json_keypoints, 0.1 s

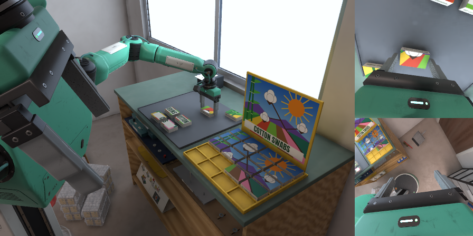R 408 -297 520, 35 19 -92, 30 -95 -8, 110. L 486 646 33, 0 1 -100, -70 72 1, 86. Base. Camera 537 -505 673, -15 84 -51, 99 15 -5
{"right": {"points": [367.1, -319.6, 630.6, 388.7, -235.2, 525.6, 428.2, -358.6, 515.0]}, "left": {"points": [486.0, 645.2, 153.5, 449.1, 684.1, 33.7, 522.9, 608.0, 33.2]}, "base": [0.0, 0.0, 0.000]}

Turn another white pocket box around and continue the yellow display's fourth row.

{"right": {"points": [366.9, -319.7, 630.6, 388.5, -235.1, 525.8, 428.0, -358.5, 515.0]}, "left": {"points": [485.9, 644.7, 153.2, 450.0, 682.7, 33.5, 521.7, 608.7, 32.9]}}
